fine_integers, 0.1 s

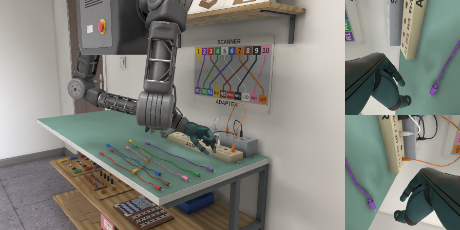R 272 -209 78, -1 -79 -61, 100 -1 0, 12, tips 15 28 124, 15 66 125, 7 44 74, -10 40 66. L 268 208 81, -1 79 -61, -100 -1 0, 13, tips 15 -27 124, 16 -66 125, 6 -44 74, -10 -40 66. Base. Camera -510 -971 444, 60 77 -20, 79 -61 0
27211,-20863,7812,16815,16670,-8263,1191,1498,2798,12413,1539,6607,12523,650,4372,7399,-987,4036,6617,26811,20788,8074,-16786,16667,8285,1261,1537,-2737,12429,1550,-6618,12520,646,-4378,7415,-975,-4047,6583,0,0,0

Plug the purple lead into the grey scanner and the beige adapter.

26716,-20892,7463,16460,16523,-8562,1186,1497,2809,12413,1533,6567,12515,643,4380,7418,-985,4021,6646,26545,21300,7939,-16361,16436,8642,1234,1492,-2801,12461,1539,-6643,12520,569,-4376,7424,-977,-4034,6527,-10,8,5
